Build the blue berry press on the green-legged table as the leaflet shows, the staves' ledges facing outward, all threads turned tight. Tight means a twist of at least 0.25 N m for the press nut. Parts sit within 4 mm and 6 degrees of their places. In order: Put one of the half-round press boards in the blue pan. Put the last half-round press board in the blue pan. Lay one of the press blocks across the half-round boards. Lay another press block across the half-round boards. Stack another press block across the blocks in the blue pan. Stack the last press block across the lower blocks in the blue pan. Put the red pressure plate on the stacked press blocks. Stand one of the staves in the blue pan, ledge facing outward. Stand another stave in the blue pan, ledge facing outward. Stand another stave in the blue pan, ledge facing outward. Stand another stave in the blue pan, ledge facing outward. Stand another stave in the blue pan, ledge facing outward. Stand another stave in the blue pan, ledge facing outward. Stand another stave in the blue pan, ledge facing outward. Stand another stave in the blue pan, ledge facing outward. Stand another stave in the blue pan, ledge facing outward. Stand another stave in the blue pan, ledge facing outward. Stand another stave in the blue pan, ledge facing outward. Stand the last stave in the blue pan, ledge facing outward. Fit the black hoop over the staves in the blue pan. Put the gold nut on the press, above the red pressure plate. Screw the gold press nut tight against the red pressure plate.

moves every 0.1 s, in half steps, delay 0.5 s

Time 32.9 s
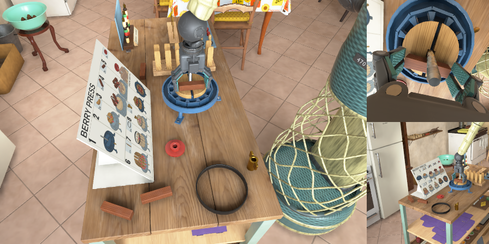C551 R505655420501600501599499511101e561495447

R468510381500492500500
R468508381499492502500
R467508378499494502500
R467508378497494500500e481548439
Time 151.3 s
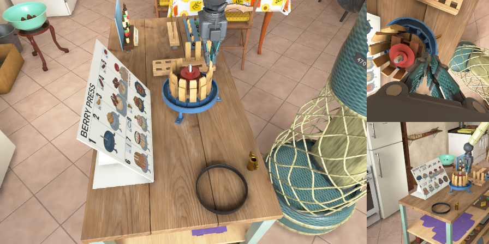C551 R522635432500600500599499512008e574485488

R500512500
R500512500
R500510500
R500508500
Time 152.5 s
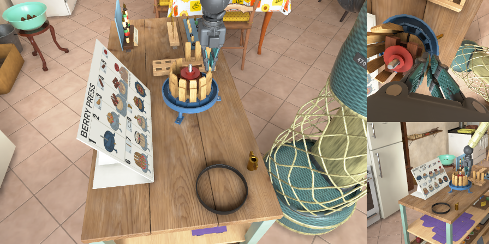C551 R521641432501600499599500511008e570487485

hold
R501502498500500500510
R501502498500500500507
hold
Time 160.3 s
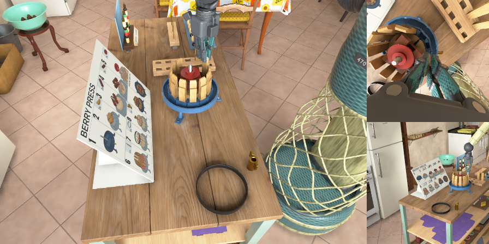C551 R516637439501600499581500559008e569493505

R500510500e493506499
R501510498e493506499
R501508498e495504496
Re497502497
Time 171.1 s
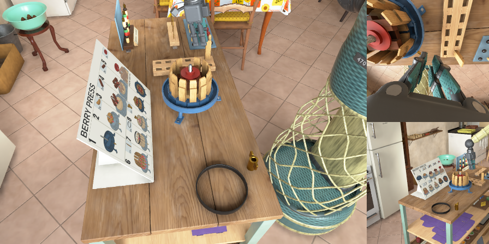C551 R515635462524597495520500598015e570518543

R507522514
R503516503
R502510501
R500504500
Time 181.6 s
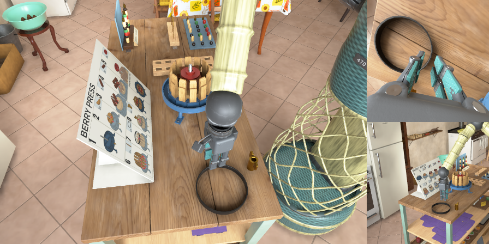C551 R521668348500600500467500595026e543522428

R500500500500498500500
hold
hold
R496508505
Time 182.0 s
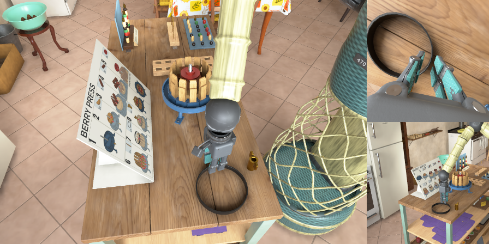C551 R521673348500600500468500595026e542525426

R495514506
R496518505
R499518502
R500516500
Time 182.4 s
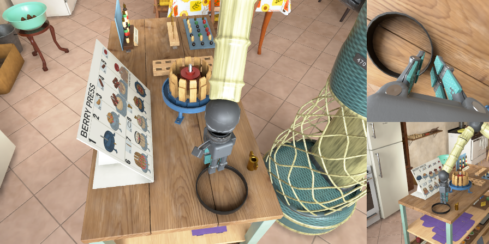C551 R521673348500600500467500594026e542525426

R500510500
R502504501
hold
hold
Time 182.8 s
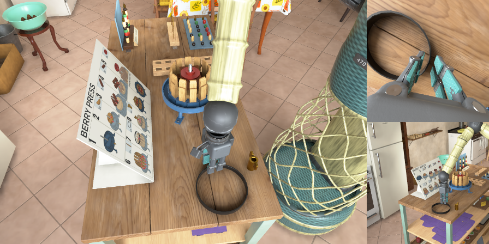C551 R520676349500600500467500594026e541527425

R500500500500502500474
hold
hold
hold
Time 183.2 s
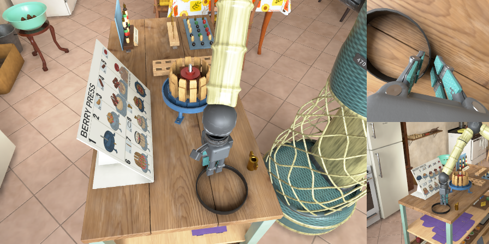C551 R520678349500600500467500594026e541528424

hold
hold
hold
hold
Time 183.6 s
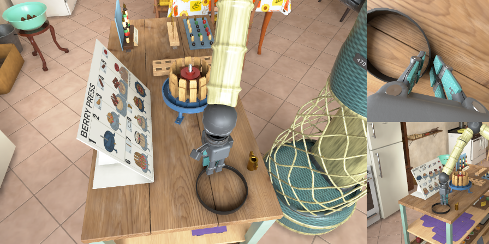C551 R520678350500600500468500595014e541528424

R501482498
R501460498e507478516
R501426498e512460532
R500398503e517446548
R494382519499498502500e520438567
R489386538498496499500
R479410568498494499500
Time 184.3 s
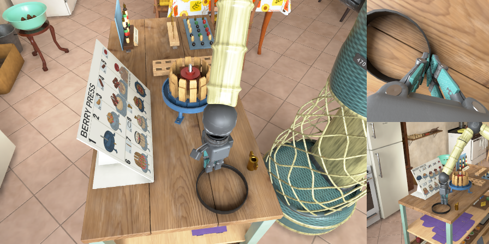C551 R520677350500600500468500595007e541527424

R471434596498492499500e501466613
R465452612498490499500e496480625
R464460616500490497500e499488625
R464464619500490497500
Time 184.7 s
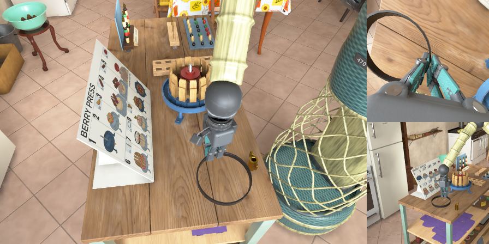C551 R520658351499600500467499594007e545516434

R464464616498490499500
R465462618498490499500e513500627
R464462619498488499500e515508628
R464464619498488499500e520510622
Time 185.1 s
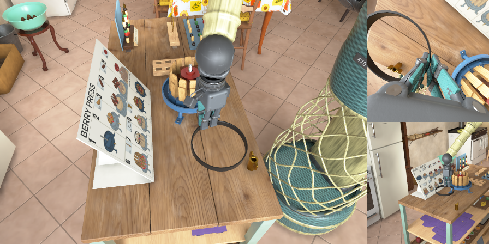C551 R514642369500600499461501592007e547508457

R464464616500490497500e525512616
R464462616500490497500e529518611
R464464616498490499500e531522608
R465476612498490499500e529526598
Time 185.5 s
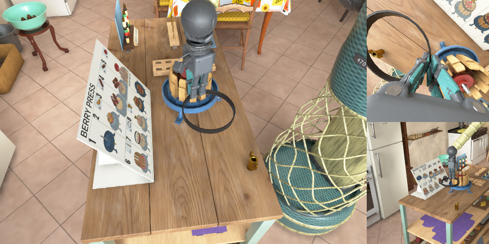C551 R507635394501600498454502589007e549506483

R470494603500492497500e522530582
R479518568501494498500e507528551
R488536532
R496534507
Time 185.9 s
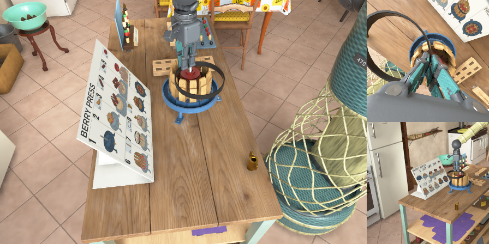C551 R500627419503600498446503584007e555509508

R500522500
R502508501
R502504501
hold
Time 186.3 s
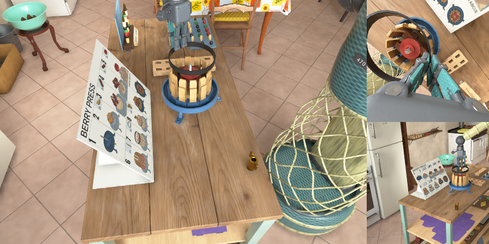C551 R494626440504600497441505581007e559515526

R500498497498500499500
hold
hold
R501510498496500499500
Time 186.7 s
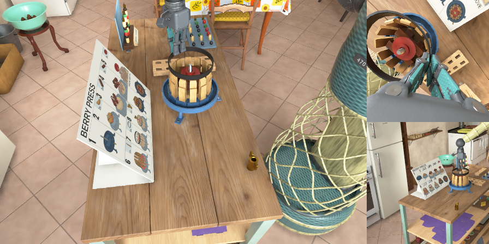C551 R493631441503600498441504581007e558516525

R500520497494500500500
R498520499499500502500
R500512497505498504500
R504506495508498506500
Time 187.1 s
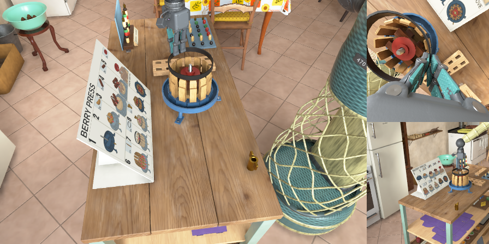C551 R493632441504600497441504581007e557516525

R505500494508500506500
R503496497508500506500e501482477
R501498498509500508510e501484477
R501500498506500505506
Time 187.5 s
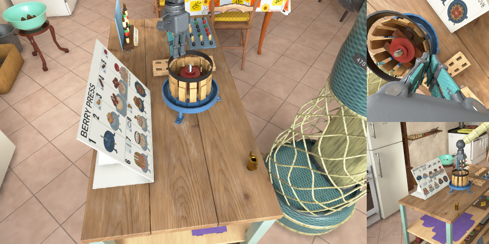C551 R493635441503600496441505581007e556518525

R503498497
hold
hold
hold
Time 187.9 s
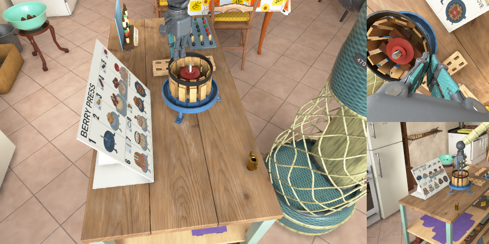C551 R493636440498600502440497580007e556514520

hold
hold
hold
R501482498
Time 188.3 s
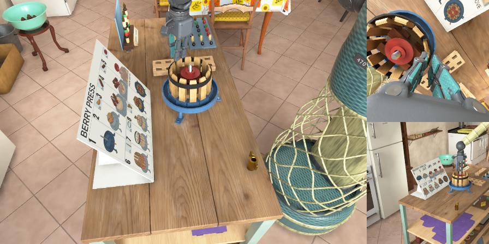C551 R493636440495600505441493580013e556512518

R503464497
R513440482500494500500
R527432462500488500500e520476498
R546464431498478499500e503484479
R562510408500470497500e482492453
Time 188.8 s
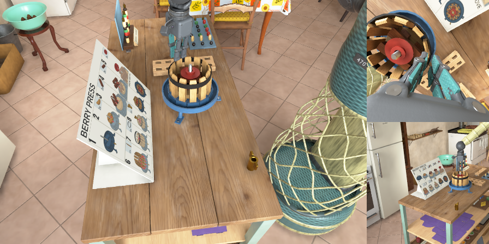C551 R493636440496600505440494580013e556512518

R567534397500464497500e471498436
R568536395500464497500e467500430
R573534396498464499500e467502427
R571534398497464497537e468504423
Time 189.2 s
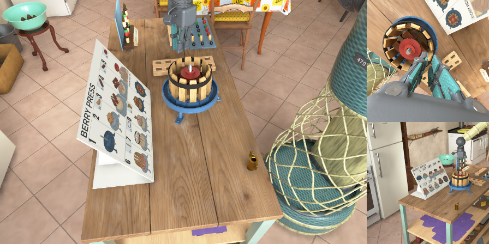C551 R497623435495600504435494576013e561508518

R570536397497464497500e468508417
R568536395497464497500e469512413
R570536397498466496500e470514409
R573536396498466496500e473518406
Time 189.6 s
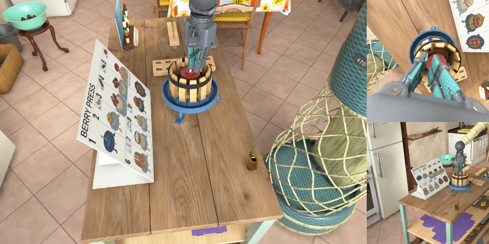C551 R511630413496600503418495557013e555507506

R573536396500464497500e475520403
R570536397498464499500e479524401
R570534397497464497500e482526398
R568538398498466496500e485530398
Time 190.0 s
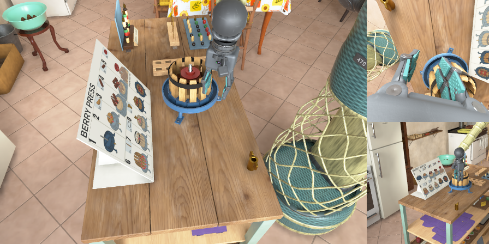C551 R526637391497600501406496534050e549507487

R562550408500468497500e485538398
R552564423498474499500e485546406
R533562452498484499500
R517554477498492499500
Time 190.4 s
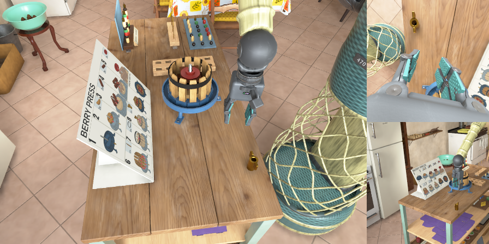C551 R541644369498600501400498508050e544511466

R505538494
R500524497
R498512499
R500506500
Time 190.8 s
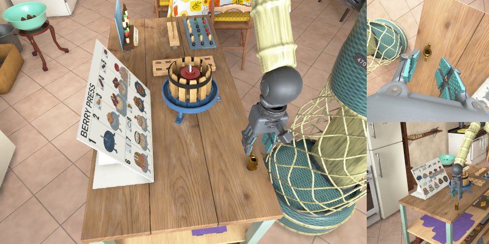C551 R552655351499600501401500487050e541519444

hold
hold
R500500500
hold
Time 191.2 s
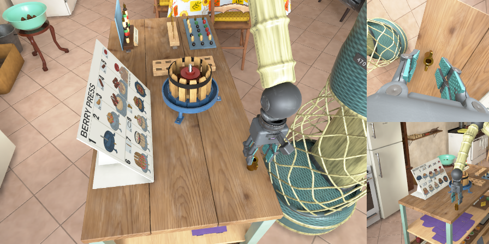C551 R554663350500600500401500485050e539523437

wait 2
R499510502
R496522505e491516498
R495534503
R496542502
R500536500
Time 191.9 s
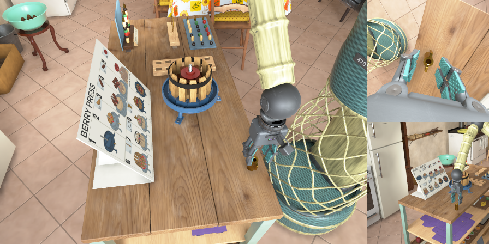C551 R553663350500600500401500485050e539524436

R503526500
R500514500
R499510502
R500504500
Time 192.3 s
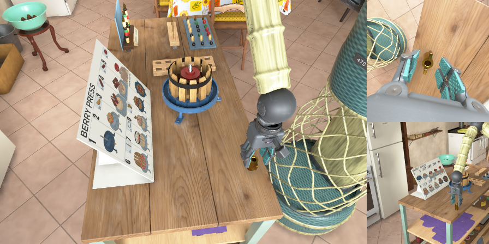C551 R553669350500600500401500485050e538526435

hold
R503500500500500500464
R502500501
hold
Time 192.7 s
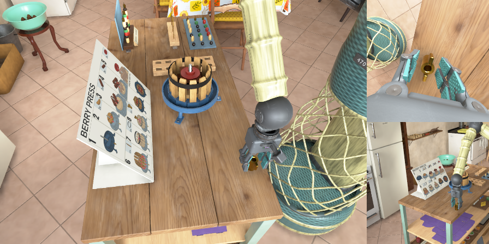C551 R553674350500600500401500485050e537529432

hold
hold
hold
R500484500e497498513
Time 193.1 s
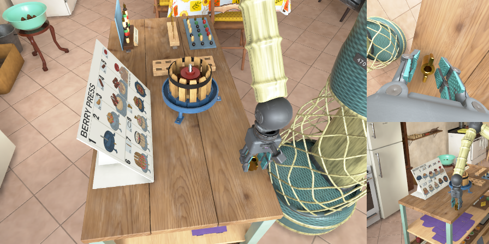C551 R553674350500600500401500485040e537530432

R496466505500498500500
R481444528500492500500
R466430552500484500500
R452428575500478500500e493474620
R445434587500476500500e492484633
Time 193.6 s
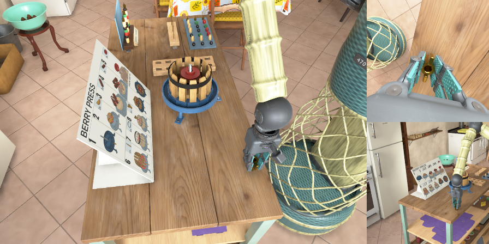C551 R553674350500600500401500485023e537530432

R439436590500476500500e497488634
R440434588501476498500e505488630
R442434590503474500500e511492625
R442436590502474501500e516498624
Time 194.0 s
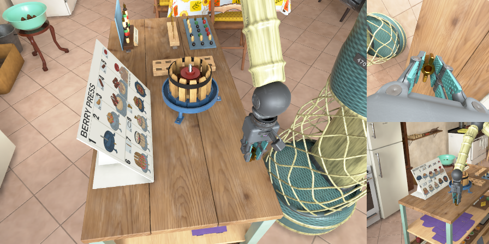C551 R549664356500600500402500479023e537524443

R440436588500474500500e521502620
R440434588501474498500e526504614
R442434590503476500500e529508608
R440434588502476501500e531510603
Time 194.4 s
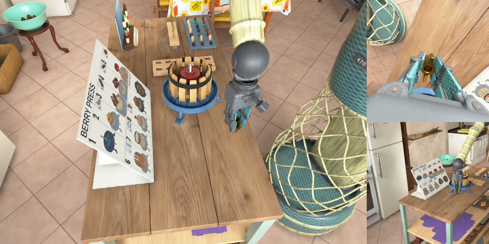C551 R537650375500600499408500462023e537521472

R440436588502474501500e532514595
R440438588503474500500e533516588
R442450587503476500500e529520577
R445466580503478500500e522524566
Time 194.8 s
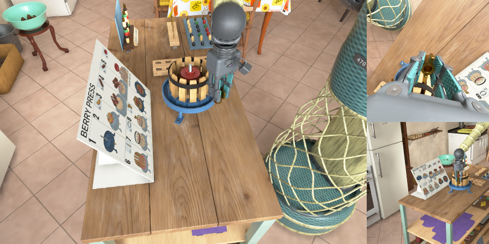C551 R524636394501600499417500444023e541522499

R465500554502484501500
R482526524502492501500
R495532503
R500520497
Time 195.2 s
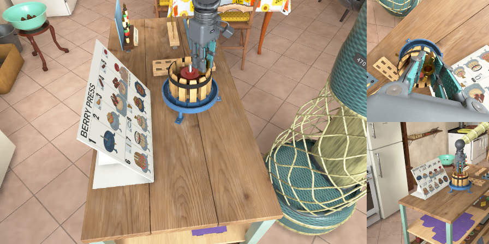C551 R512623413501600499429500430023e548525521

R501510498
hold
R500500500
hold
